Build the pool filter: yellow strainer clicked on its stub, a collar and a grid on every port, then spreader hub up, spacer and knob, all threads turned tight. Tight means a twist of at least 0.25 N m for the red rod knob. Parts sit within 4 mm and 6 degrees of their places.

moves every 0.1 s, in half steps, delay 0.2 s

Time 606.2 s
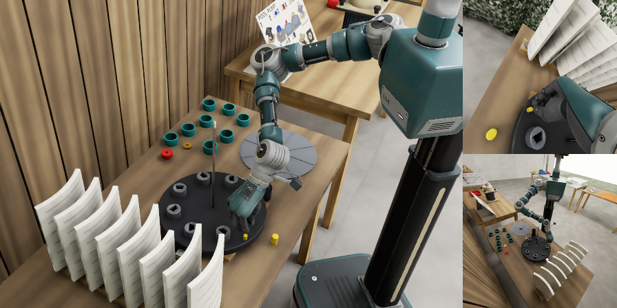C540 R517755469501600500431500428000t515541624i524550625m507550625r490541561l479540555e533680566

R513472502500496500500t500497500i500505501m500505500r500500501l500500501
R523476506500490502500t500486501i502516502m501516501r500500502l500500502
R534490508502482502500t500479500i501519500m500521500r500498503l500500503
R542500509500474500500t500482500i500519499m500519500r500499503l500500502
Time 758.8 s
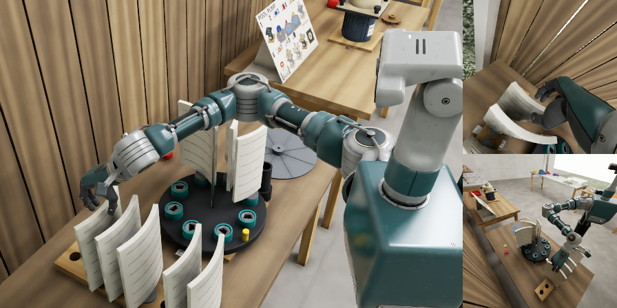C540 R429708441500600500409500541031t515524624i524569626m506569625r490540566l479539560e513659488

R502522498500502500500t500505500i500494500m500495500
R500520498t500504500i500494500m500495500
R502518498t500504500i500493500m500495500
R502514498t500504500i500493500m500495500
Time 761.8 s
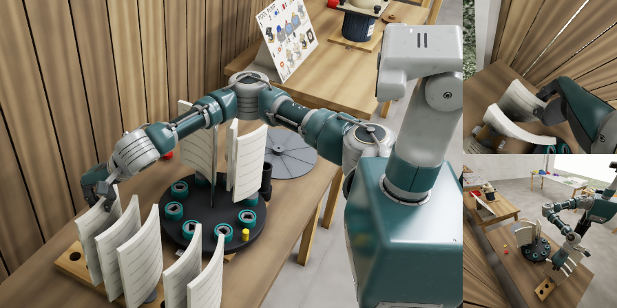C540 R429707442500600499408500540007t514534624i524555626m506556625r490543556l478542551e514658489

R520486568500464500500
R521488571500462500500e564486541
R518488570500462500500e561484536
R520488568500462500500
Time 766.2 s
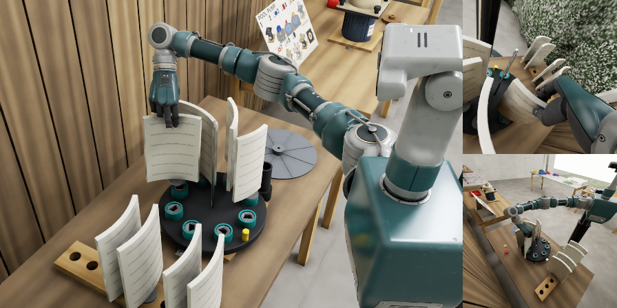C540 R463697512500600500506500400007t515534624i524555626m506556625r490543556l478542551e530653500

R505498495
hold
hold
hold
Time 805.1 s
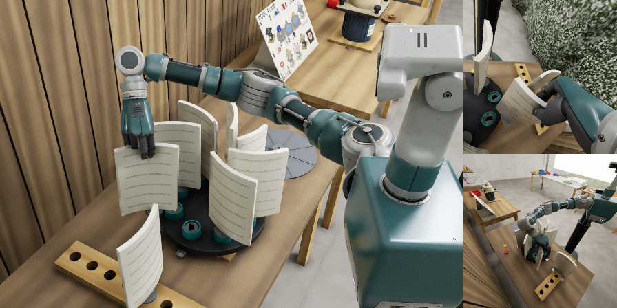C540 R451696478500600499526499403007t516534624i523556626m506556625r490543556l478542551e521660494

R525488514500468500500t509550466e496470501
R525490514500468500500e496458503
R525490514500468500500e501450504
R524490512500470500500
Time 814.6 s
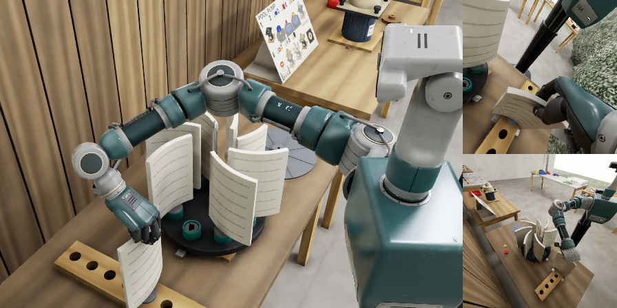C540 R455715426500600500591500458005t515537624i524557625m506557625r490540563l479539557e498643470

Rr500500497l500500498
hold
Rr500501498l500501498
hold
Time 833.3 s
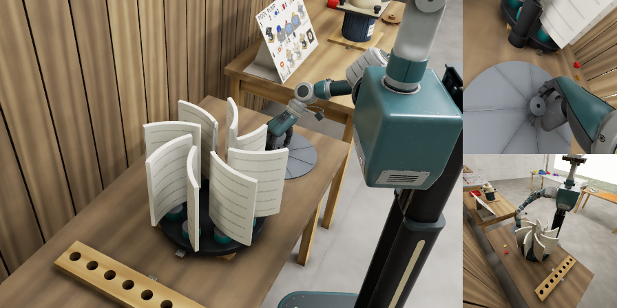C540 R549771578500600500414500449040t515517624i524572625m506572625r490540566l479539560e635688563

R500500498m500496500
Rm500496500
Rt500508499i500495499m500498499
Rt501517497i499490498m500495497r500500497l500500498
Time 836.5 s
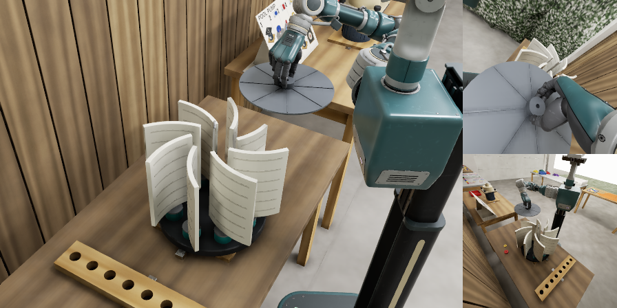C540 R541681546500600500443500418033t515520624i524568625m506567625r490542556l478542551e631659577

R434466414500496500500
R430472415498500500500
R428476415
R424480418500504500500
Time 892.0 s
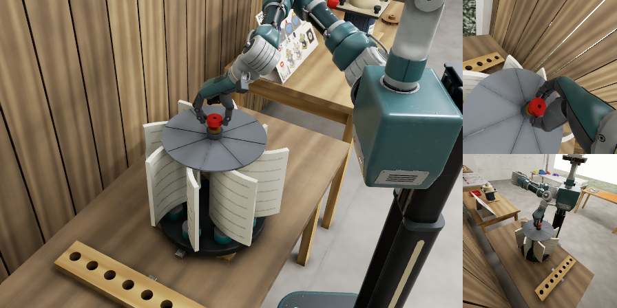C540 R492685499501600500401501515043t514516625i524575625m505575625r490541558l478541552e544623572

R502500498498410500500r500500502l500499504
R502500498498414500500r500500502e529522517
R502498498498416500500r500500502
R502496498498416500500r500500502
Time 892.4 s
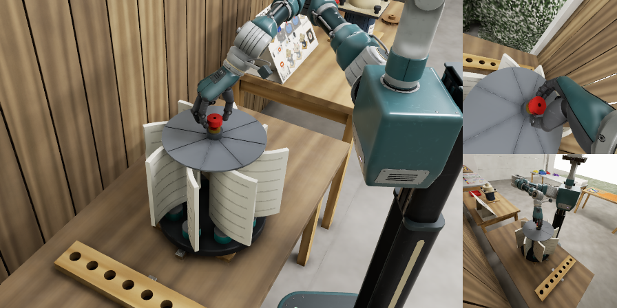C540 R492685499501600500414501449044t515517624i524576625m506576625r490540563l479538557e557632581

R502498498500412500500r500500502e473536495
R502500500500406500500
R502502498500400500500l501500501
R502498498498396500500
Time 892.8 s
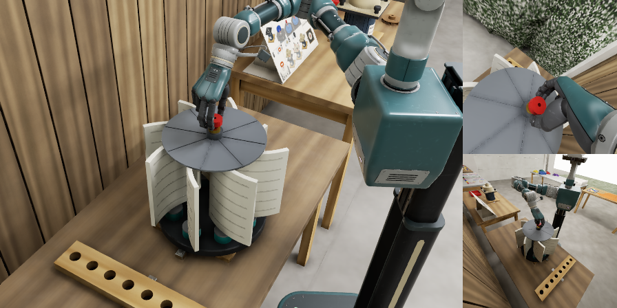C540 R492684499501600500460500409044t515517625i524576625m506576625r490540566l478539559e555635581

R503498495500396500500
R504500497500396500500e426498448
R504500497500396500500
R504498497500398500500e432488439
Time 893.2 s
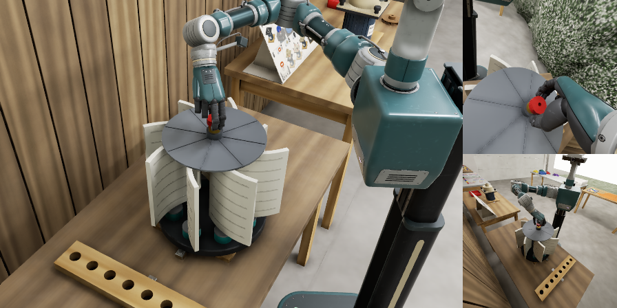C540 R492684499501600500532499405044t515517625i524576625m506576625r490540566l479539560e541639574

R504500499502412502500
R502500500502430502500
R502500500502458500500
hold
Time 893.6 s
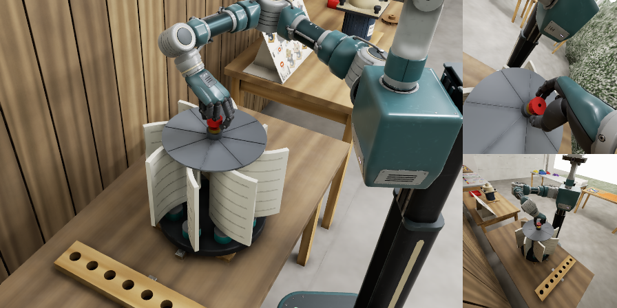C540 R492684498501600499586499449044t515517625i524576625m506576625r490540566l479539560e527637563

hold
hold
R504498497500506502500t500503500i500498500m500498500
R503498495500512502500t500506500i500495500m500495500e507492507
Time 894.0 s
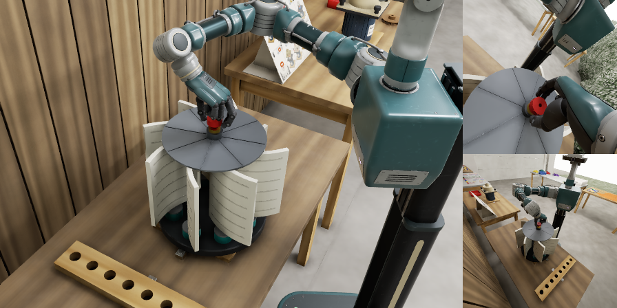C540 R492685499501600500594499466044t515517625i524576625m506576625r490540566l479539560e524637560

R502500498500528500500i500495500m500495500
R502500498500546500500t500505500i500495500m500495500
R502500500500570500500t500499500i500495500m500495500
R502498498500590500500t501505499i500498499m500497499e558504555
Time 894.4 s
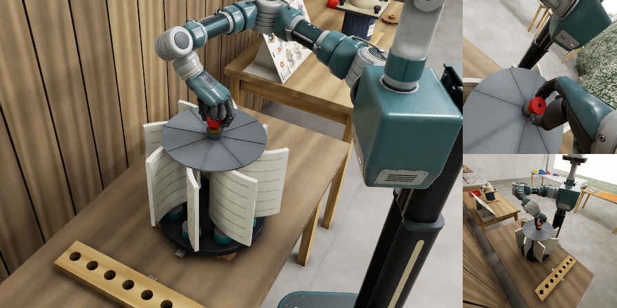C540 R492684499501600500590500457036t515521625i524571625m506571625r490540566l479539560e526636561

R502500498500600500500t502515496i499494498m500494497r500500497l500501498
R500500498500602502500t502523494i498490497m499489496l501500497e575498556
R500498498500602502500t502523493i498489497m499488495r500500497l501500497
R500498498498600502500i498488497m499487496r500500497l501500497
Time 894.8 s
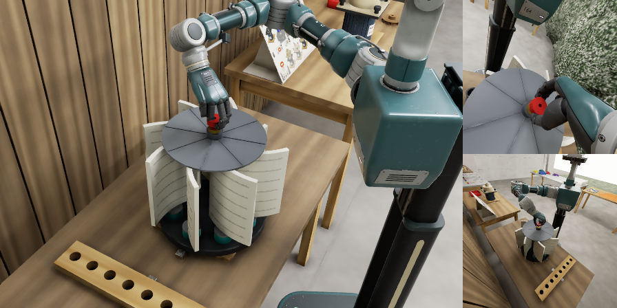C540 R492685499501600500550500413032t515523624i524569625m506571625r490540566l479539559e537637571

R500498498498598502500m500487496r500500497e567494533
R500498498500594502500t501522494r500500497l500500498
R498498498500590500500r500500497l500500498
R498498498500588500500
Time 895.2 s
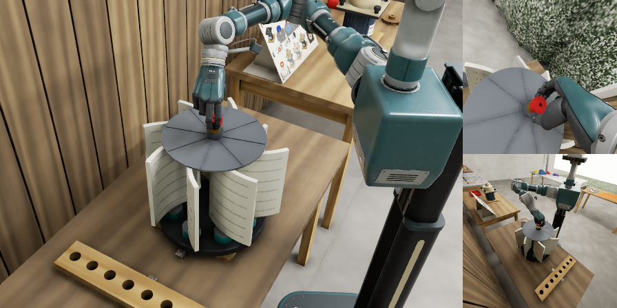C540 R492685499501600500479500402030t516525624i524569625m506570625r490540561l480539555e552637580

R498498498500586500500r500501497l500501498
R500498498500586502500
R500500498502586502500
R498500498502592500500t500523493m500489496r500501499l500501499
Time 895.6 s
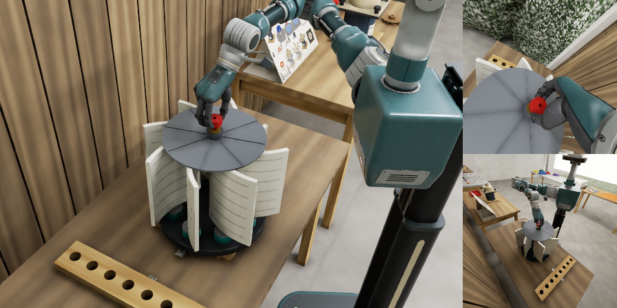C540 R492685498501600499425500434030t516524624i524569625m506569625r490540558l479539553e557635582

R498498500500600500500
R498498500500604500500
R498498498502604500500r499501499l500501499
R500498498502602500500e417454421
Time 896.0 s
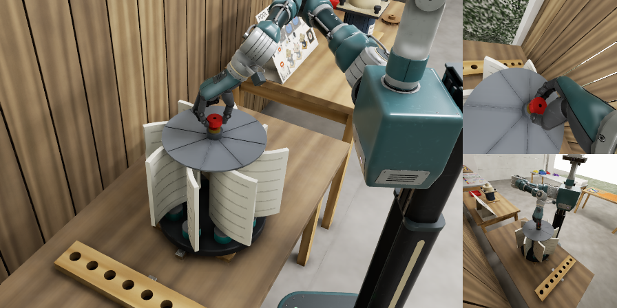C540 R492685498501600499400501494030t515524624i524568625m507569625r490541557l478541551e549630577

R500498500502600500500
R502498500502586500500e446460426
R502498500502568500500e468450437
R502498500502540500500
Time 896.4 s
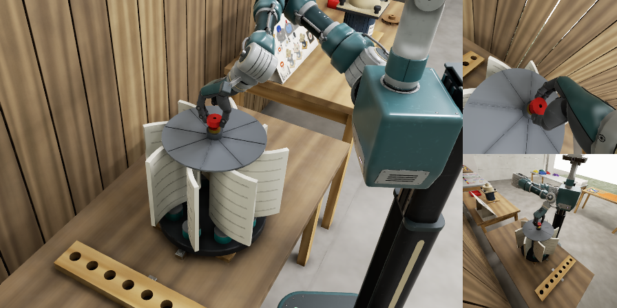C540 R492685498500600499422501563030t513523624i524567625m507569625r490542556l478542551e532622562

hold
hold
R502496500t503518495i499493498m499491497r500501500
R502496500502498500500t501506499i500498499m500497499
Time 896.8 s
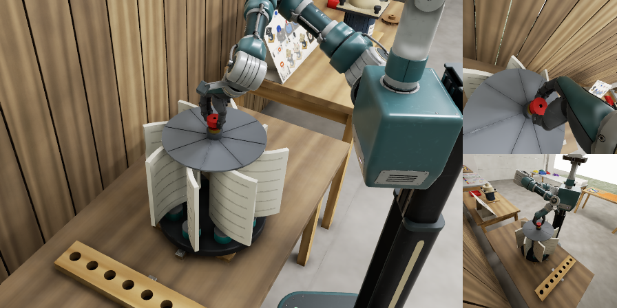C540 R492685498500600499446500584030t512523624i523567625m507570625r490542556l478542551e527616554

R504496499502480500500t500499500i500501500m500501500r500499500e512496512
R504498499500458500500i500502500m500502500r500499500
R504500499500430498500t499499500i500502500m500502500
R504502499500410498500t499499500i500503500m500503500e564528574
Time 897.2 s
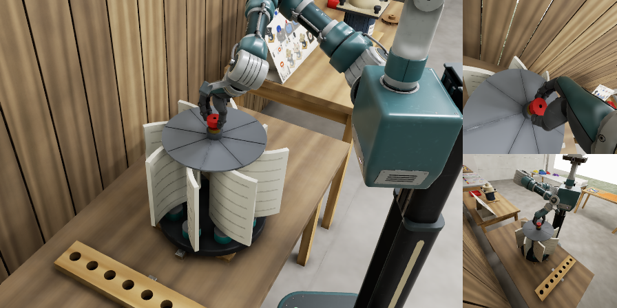C540 R492685498500600500438500578034t513521624i524568625m506570625r490542556l478542551e528615555

R504500499500398500500t499497499i500505500m500505500r500500501l500499501
R504500499500396500500t500497500i500505501r500498503l500499503
R504500497500398500500t501498500m500502500r500499506l501497504e584552572
R503500495500400500500t502500500r500499504l501499505
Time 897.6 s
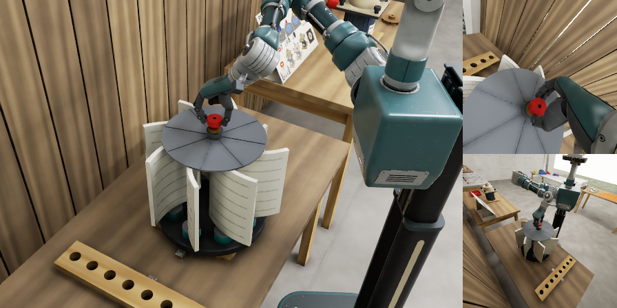C540 R492685499501600499403501525041t513518624i524573625m506575625r490542557l478541551e540620569

R503498495500406502500t502501500i500501500
R504500497498412502500r500500502l500500502
R502500498498416500500l500500502
R502500498498418500500r500500502e511512506
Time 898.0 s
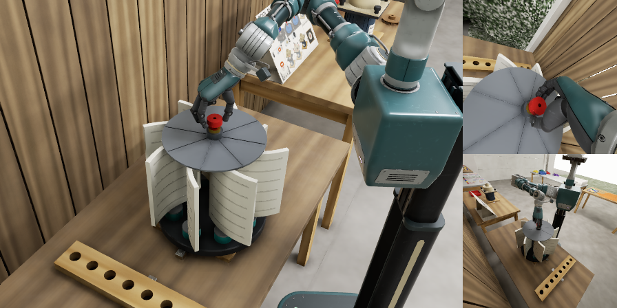C540 R492685499501600500410501457044t515517624i524576626m506576625r490540562l478540556e555630580

R500498498498416500500r500500502l500500502e494518501
R502498500500412500500r500500502e475532494
R502500500500406500500r500500502l501500501
R502500498500400500500
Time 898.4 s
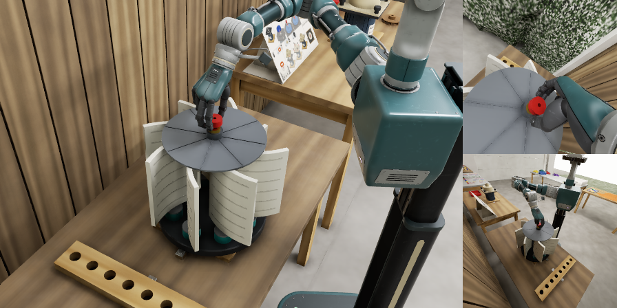C540 R492684499501600500451500413044t515518624i524576626m506576625r490540564l478539559e557634582

R503498495500396500500
R503498495500396500500
R504500497500396500500
R504500499500396500500e427500444
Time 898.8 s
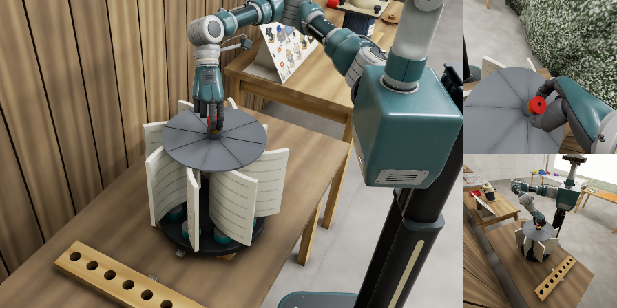C540 R492685499501600500521500402044t515518624i524576626m506576625r490540566l479539559e545638577

R504500499500398500500e435490442
R504498497502410500500
R504498497502428502500e460490456
R502500500502456502500
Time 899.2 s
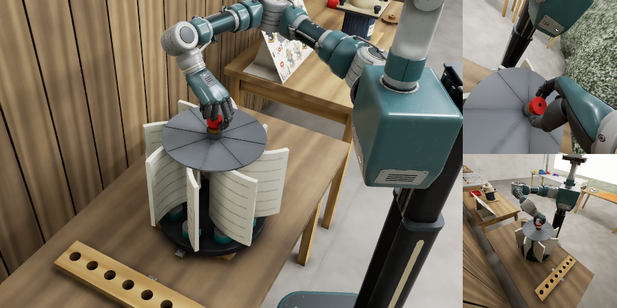C540 R492685499501600499582499442044t515518624i524576626m506576625r490540566l479539559e530638566

hold
hold
R502500498500500500500
hold
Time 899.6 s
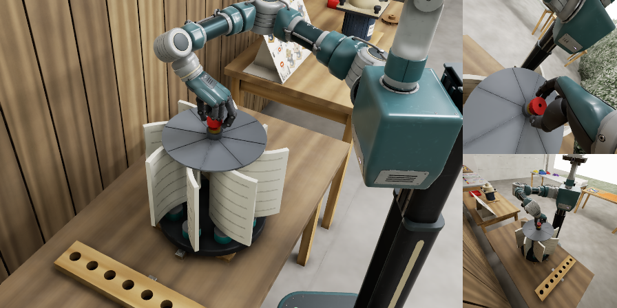C540 R492685499500600500594500466044t515518624i524576626m506576625r490540566l479539559e525637560

Rt500501500i500498500m500498500
R504498497500504500500t500505500i500494500m500495500
R504498497500510500500m500495500
R502498500500524500500t500504500i500494500m500495500
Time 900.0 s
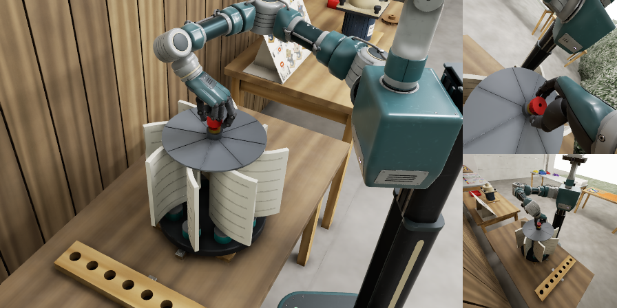C540 R492685499501600500594499466042t515518624i524575626m506575625r490540566l479539559e525637560

R502500498500540500500t500504500i500494500m500500499
R502500498500566500500t501506499i499496499m500496499e537500538
R502500498500588502500t502515497i499493498m500492498r500500497l500500498
R502500500500598502500t504523493i498489496m499489496
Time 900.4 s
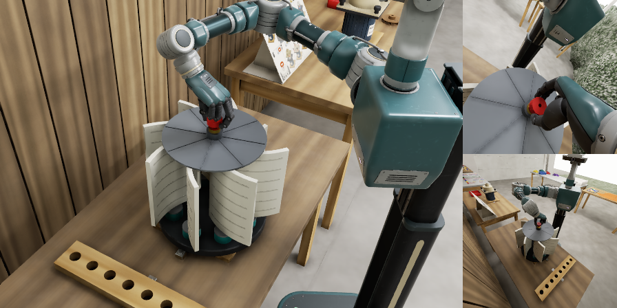C540 R492685499501600500584499446034t514522624i524569626m506572625r490540566l479539559e527637562

R502500498500602500500t504523494i498488497r500500497l501500497e573502556
R500498498500602500500t504523493i498486496m500488496r500500497
R502498498500602500500l501500498
R502500498500598502500r500500497l500500498e569494536
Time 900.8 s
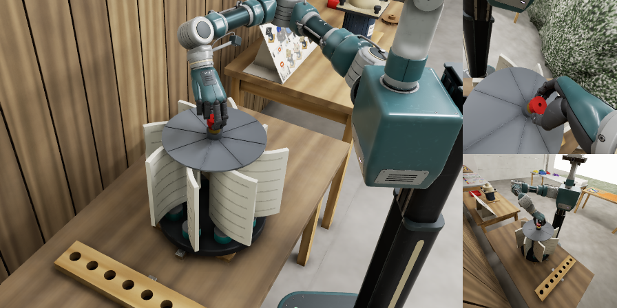C540 R492685499501600500528500404031t514524624i524570625m506570624r490540562l479539557e540637574

R502498498500594502500
R501498496500592502500r500501497l500500498
R499500496498588500500
R499500496498586500500r500501498l500501498
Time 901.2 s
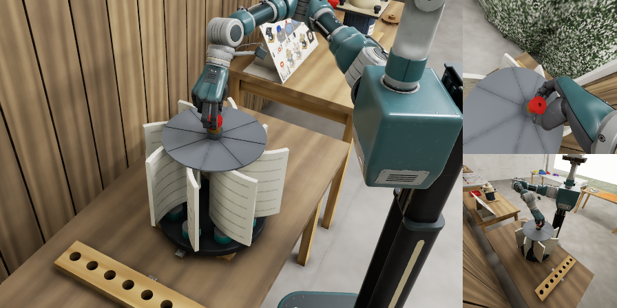C540 R492685499501600500459501409031t514524624i524569625m507570625r490540559l479540554e554636581

R499498496500586500500
R499500496502586500500
R499500496502590500500t504524493i498487497m499490497r499501499l500501499
R499498496500598500500
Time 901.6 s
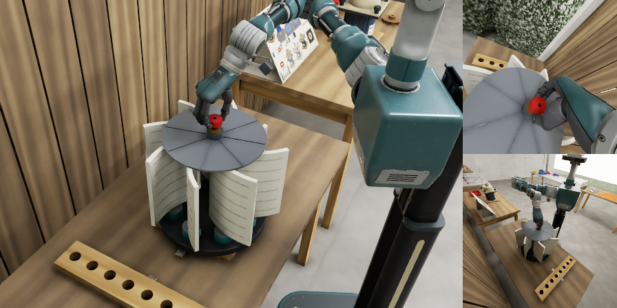C540 R492685499501600499413501450031t514523624i524568625m506569624r490541557l479541552e557634582

R499498496500602502500
R499500496502604502500r500502499
R499498496502604500500e417450423
R497498496502602500500
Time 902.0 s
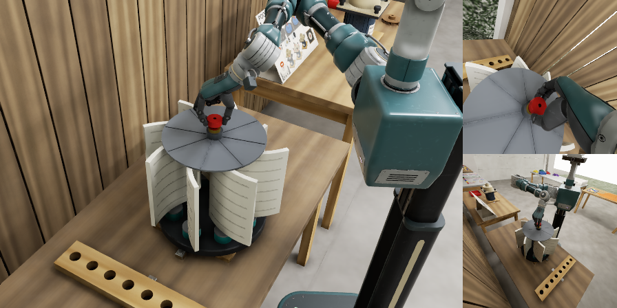C540 R492685498500600499402501518031t514523624i524568625m506568625r490542556l478541551e545628575

R499498496502590500500e442462427
R499498496502572500500e464454435
R499498496502544500500e484458456
R499498496500520500500t508525494
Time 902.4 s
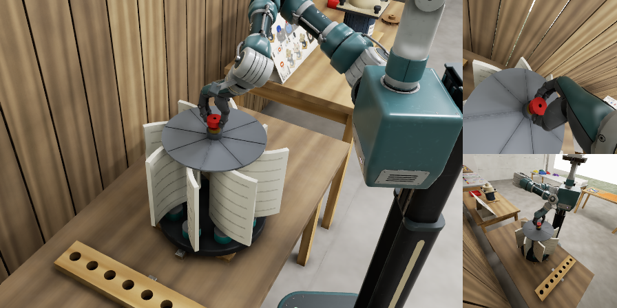C540 R492685498500600499435500576031t512523624i524568625m505569625r490543556l478541551e530620559

hold
hold
Rt506521494i498490497m500491497
R499496496502496498500t502509498i499496499m500496499
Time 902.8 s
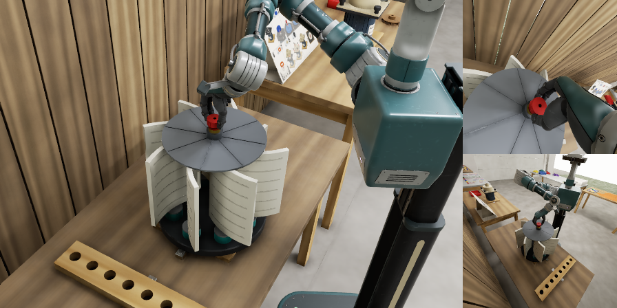C540 R492685498499600499446500584031t513523624i524568625m505569625r490543556l478541551e528615553

R499498496502480498500t500499500i501500500m500501500
R499500496500458500500t500499500i501501500
R501500496500430500500t500499500i500502500m500502500e543516557
R504500497500408500500t500499500i500503500m500502500
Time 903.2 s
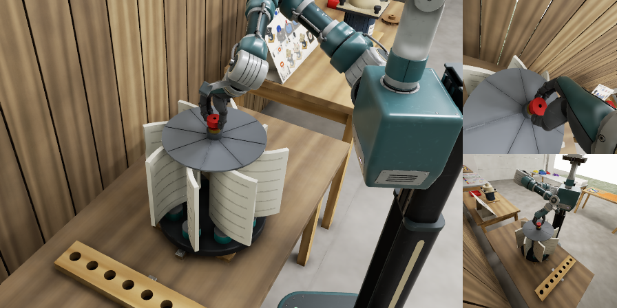C540 R492685498500600500438500579034t512521624i524569626m505570625r490543556l478541551e528615554

R504500499500398500500t500497500i500505500m500504500e580538587
R504500501500398500500t501496500i500506500m501504500r500499502l500499504
R504500499500398500500t502497500m501503500r500498506l500499503
R504500499500400500500t502500500r500499504l501498506
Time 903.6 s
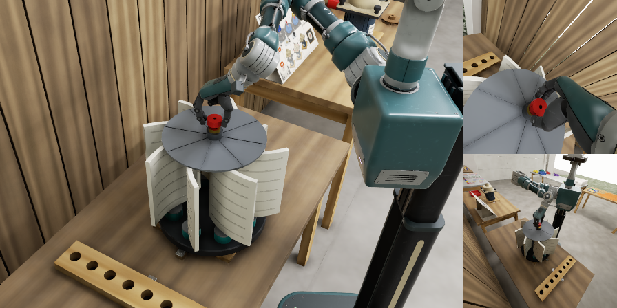C540 R492685498500600499403501524041t513517624i524573626m505574625r490543556l478541551e540620568

R502498500500406500500t501501500r500498506l501499504e564538541
R502498500500414500500r500499505l501499504
R502498498498418500500t500501500r500498503
R502500498498418500500i500499500r500500502
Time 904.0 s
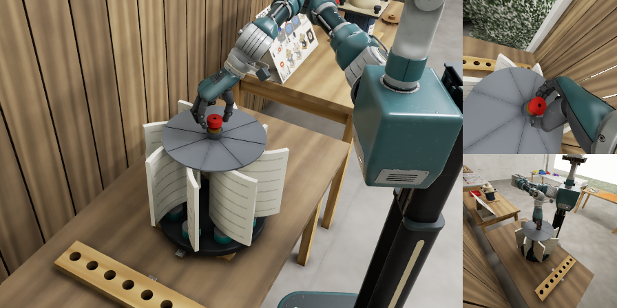C540 R492685499501600500410501456044t515517624i524576626m506576625r490541563l479539558e555629580

R502500500498416500500e492528501
R502500500500412500500e473536495
R502500500500406500500
R504500497500400500500
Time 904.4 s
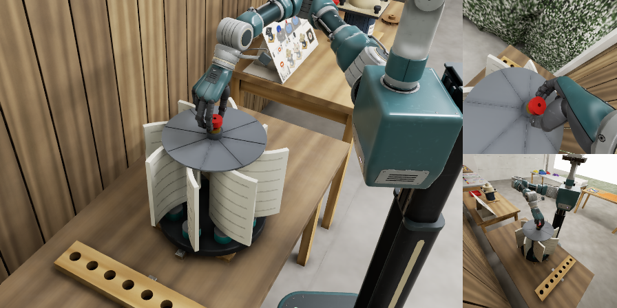C540 R492685499501600500451500413044t515517624i524576626m506576625r490540566l479539559e557634582

R504498497500398500500
R504498497500396500500
R504498497500396500500e426498448
R504500497500396500500
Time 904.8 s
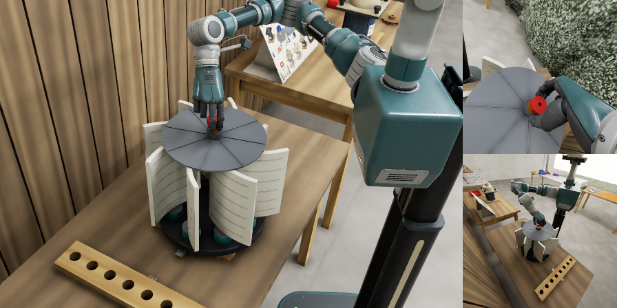C540 R492685499501600500521500402043t515517624i524576626m506576625r490540566l479539559e545638577

R502500498500398502500e435490442
R502500500500410502500
R504498499502428500500e460488456
R504500499502456500500
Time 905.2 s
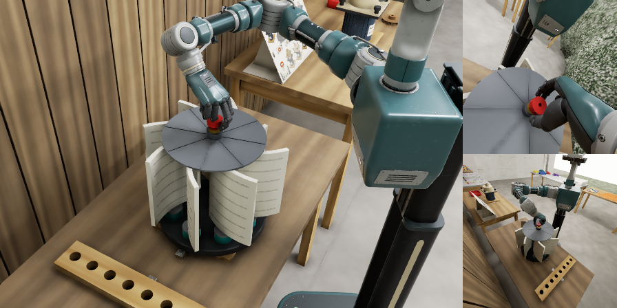C540 R492685499500600499582499442043t515517624i524576626m506576625r490540566l479539559e530638566

R502498498502482502500
hold
R502498500500500500500
R502500498
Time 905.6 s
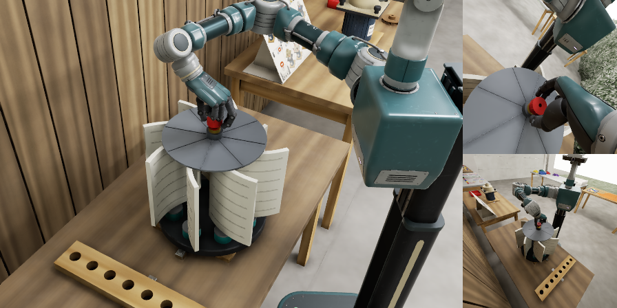C540 R492685499500600500594500466043t515517624i524576626m506576625r490540566l479539559e525636560

Rt500502500i500498500m500498500
R504500497502504500500t500505500i500494500m500495500
R504498497500510500500t500505500m500495500
R504498497500524500500t500505500i500494500m500495500
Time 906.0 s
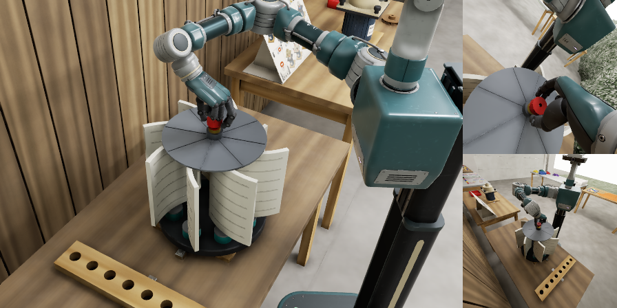C540 R492685499501600500594499466041t515518624i524574626m506575625r490540566l479539559e525636560

R502500498500542500500t500499500i500494500m500495500
R502500498500566502500t500502499i499498499m500499499e537500538
R500500498500586502500t501512498i499495499m500495498r500500499l500500499
R500500498500598500500t502521495i498490497m500491496r500500497l500500497
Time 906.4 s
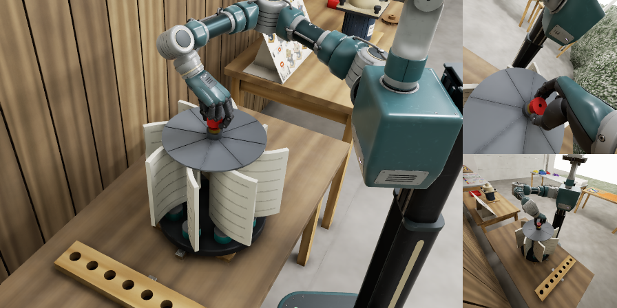C540 R492685499501600500584499445034t515521625i525568626m506570626r490540566l479539559e527637563

R500500498500602500500t502523494i498487497m500488496l501500497e573502556
R500500498500604502500i498487496m499487496r500500497
R500498498500602502500t502522494i498486496m499486496r500500497l501501498
R498500498498600502500l501501498e569496536
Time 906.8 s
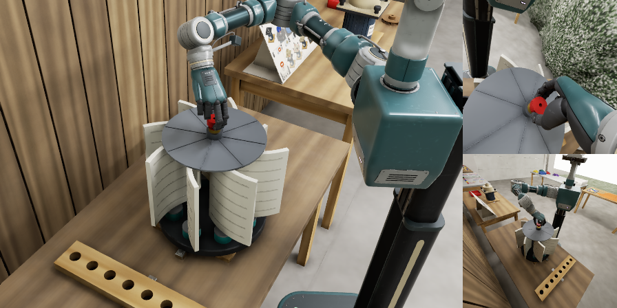C540 R493685499502600501528500404030t515525624i524568626m507570625r490540563l479539557e540637573

R498500498500596502500r500500497l500500498
R498500500500592502500t501523493l500500498
R498500500500588502500r500501497l500500498
R498500500500586502500
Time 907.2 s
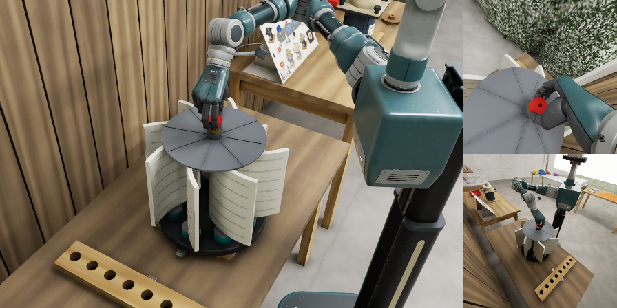C540 R493685498501600500459501409030t516524624i525568625m506569625r490540560l479540554e554636581

R498500500500584502500t500523493l500501499e504480497
R498500500502586502500
R500500500502592500500r499501499l500501499e460486479
R498500500502598500500
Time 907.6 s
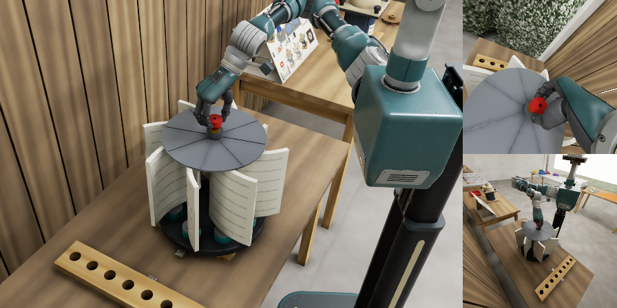C540 R492685498501600499414500450030t516524624i525567625m506569625r490541557l479540552e557634582

R498500500502602502500
R500500500502602502500m500488496r500501499l500501499e415456434
R500500500502602500500e419446423
R500498500502602500500
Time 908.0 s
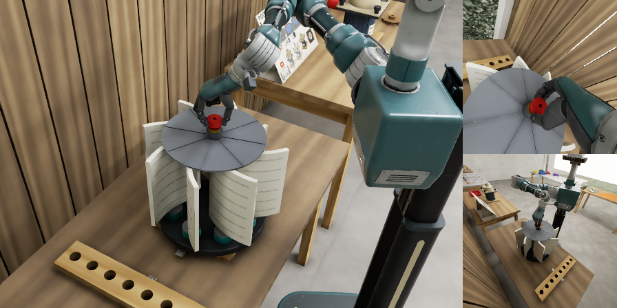C540 R492685498500600499402501518030t515523624i525567625m506569625r490542557l478541551e545629575

R502498500502590500500e440464425
R504498499502572500500e464452435
R504498499502544500500
R504498499502518500500e495482483
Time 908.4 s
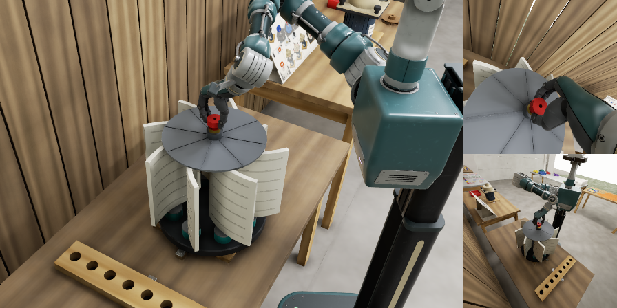C540 R492685498500600499435501576030t514523624i524566625m506569625r490542556l478542551e530620559

hold
hold
Rt502521494i498491497m499490496r500501500
R504496499500496500500t501509498i499496499m500496498
